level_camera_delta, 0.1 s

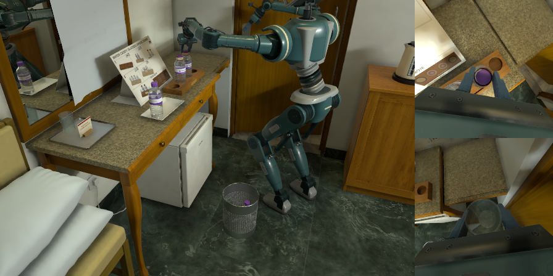R 262 585 2385, -59 78 21, 33 -1 94, 60. L -134 626 2026, -20 87 46, 92 0 40, 39. Base. Camera 1580, 0 53 85, 100 0 0

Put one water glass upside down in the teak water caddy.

R500500500500500500492 L501500501501500501517 B500500500
